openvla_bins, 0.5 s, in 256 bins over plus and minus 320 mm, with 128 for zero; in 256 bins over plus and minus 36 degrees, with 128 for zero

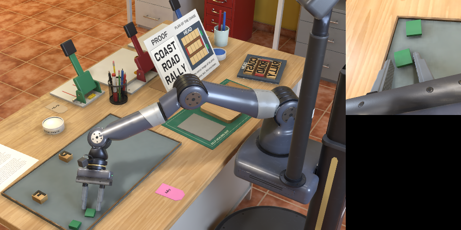R -266 298 1600, -10 98 -17, -99 -8 11, 38. Base. Camera 1189, 0 -82 -57

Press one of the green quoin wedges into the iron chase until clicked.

128 130 129 128 128 128 46 128 128 128
